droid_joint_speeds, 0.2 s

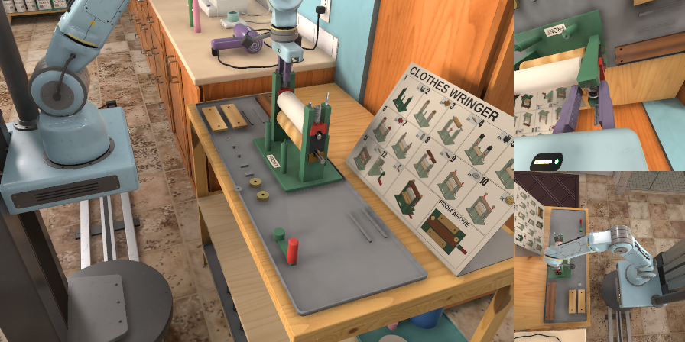R joints 6 32 6 95 -21 61 -14, 589 -13 216, 0 0 -100, 1 100 0, 26. Torso joints 521. Base. Camera 176 -967 644, 28 76 -58, 94 -34 1

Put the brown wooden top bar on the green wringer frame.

[-0.04, -0.15, -0.01, -0.17, -0.08, 0.39, -0.06, 0.64, 0.000, 0.000, 0.000, 0.00]
